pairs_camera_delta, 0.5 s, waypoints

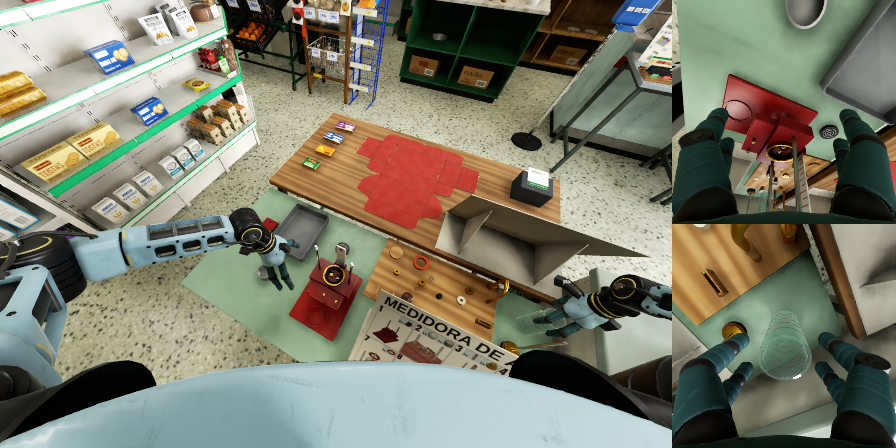R 616 265 633, -1 55 83, 85 -44 29, 71, tips 19 -44 131, 19 44 131, -19 44 131, -19 -44 131. L -145 125 684, 25 54 80, 4 -83 55, 112, tips 19 66 131, 19 -66 131, -19 -66 131, -19 66 131. Base. Camera 801, 0 -55 -84

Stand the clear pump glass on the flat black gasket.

R: position x=+0 y=+2 z=+2 rotation rx=+0.1 ry=+0.1 rz=-0.1 grip=+1 thumb thumb_x=+0 thumb_y=+0 thumb_z=+0 index index_x=+0 index_y=+0 index_z=+0 middle middle_x=+0 middle_y=+0 middle_z=+0 ring ring_x=+0 ring_y=+0 ring_z=+0 | L: position x=+0 y=+0 z=+0 | base forward=+0 left=+0 turn_left=+0.0
